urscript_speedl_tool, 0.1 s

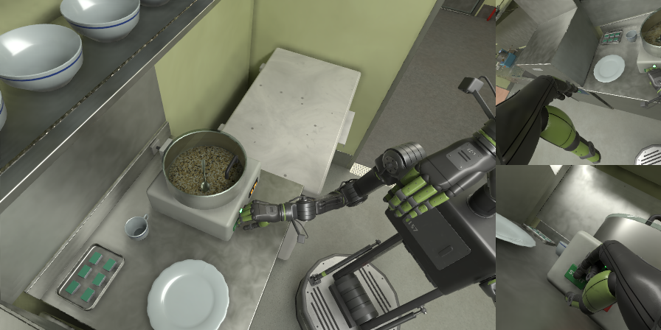R 37 981 466, -72 69 -8, -69 -72 -5, 14, tips 15 21 124, 17 59 122, 6 43 75, -10 40 66, -21 39 60. L 353 496 316, 0 100 0, 93 0 37, 96, tips 15 12 123, 21 -106 124, 4 -106 125, -13 -107 122, -28 -104 102. Camera 1030, 5 80 59, 100 -6 0

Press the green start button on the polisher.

speedl(in_tool([-0.004, -0.010, 0.003, 0.03, -0.07, 0.06]), a=5) # right
rq_move(57) # right
set_thumb([0.010, -0.090, -0.009]) # right
set_index([0.010, 0.161, -0.093]) # right
set_middle([0.000, 0.000, 0.000]) # right
set_ring([0.000, 0.000, 0.000]) # right
set_little([0.000, 0.000, 0.000]) # right
speedl(in_tool([0.008, -0.001, 0.001, 0.00, 0.00, 0.00]), a=5) # left
rq_move(0) # left
set_thumb([0.000, 0.000, 0.000]) # left
set_index([0.000, 0.000, 0.000]) # left
set_middle([0.000, 0.000, 0.000]) # left
set_ring([0.000, 0.000, 0.000]) # left
set_little([0.000, 0.000, 0.000]) # left
